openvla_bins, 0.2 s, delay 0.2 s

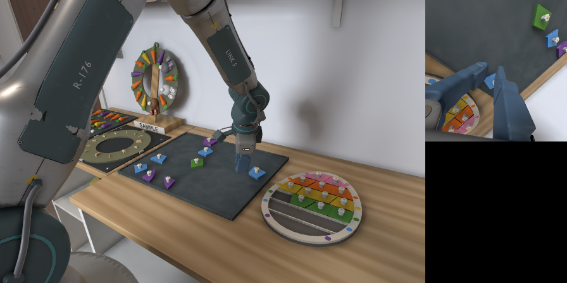R 84 62 844, 0 69 73, 1 -73 69, 17. Base. Camera 496, -7 -90 -43

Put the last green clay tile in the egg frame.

94 121 156 127 127 124 48 128 128 128
